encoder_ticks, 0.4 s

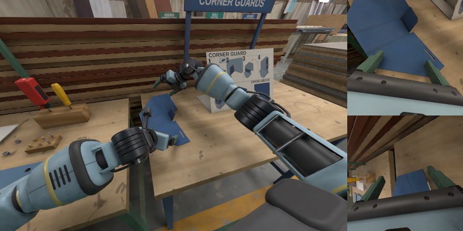R joints 114 28 -54 52 -97 62 25, 798 -229 83, 56 49 -67, 1 -81 -58, 106. L joints 105 11 -78 105 -145 65 49, 548 -129 18, 56 -55 -62, -71 -71 0, 104. Torso joints 263. Base. Head -24 39. Camera 233 -35 375, 71 -32 -62, -41 -91 0
3341,2372,1430,2640,944,2759,2327,106,3248,2176,1162,3238,402,2793,2602,104,263,0,0,2048,1771,2488

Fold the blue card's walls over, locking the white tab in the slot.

3352,2305,1426,2537,944,2735,2283,106,3244,2172,1153,3225,408,2796,2596,104,263,0,0,2048,1771,2488
